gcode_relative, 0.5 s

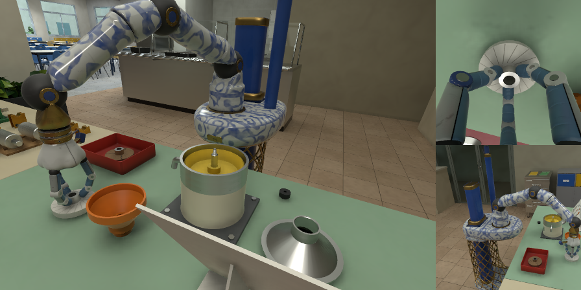R 636 -145 37, 1 -1 -100, 0 100 -1, 23, tips 0 -18 146, 18 10 146, -18 10 147. Base. Camera 893 372 400, -82 -39 -42, -45 89 4

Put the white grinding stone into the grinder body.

G91 G1 X-14.9 Y27.3 Z79.6 A0.0 B0.0 C0.0 S7.7
M100 (thumb) 0.0 6.4 -4.1
M100 (index) -7.6 -4.9 -6.3
M100 (middle) 7.5 -4.2 -7.7
